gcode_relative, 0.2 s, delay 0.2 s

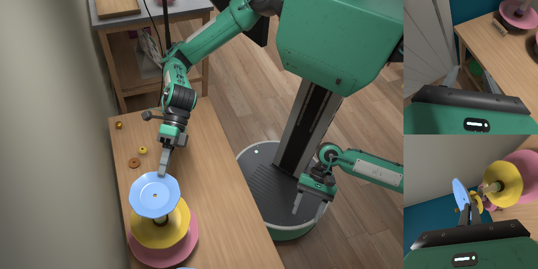R 681 -176 329, 80 34 -50, -45 -21 -87, 5. L 436 195 120, 70 17 -70, 23 -97 -1, 59. Base. Camera 956 170 1051, -48 -37 -79, -62 79 1

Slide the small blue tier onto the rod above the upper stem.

T1 G91 G1 X1.2 Y-0.2 Z-3.5 A0.0 B0.0 C0.0 S0.0
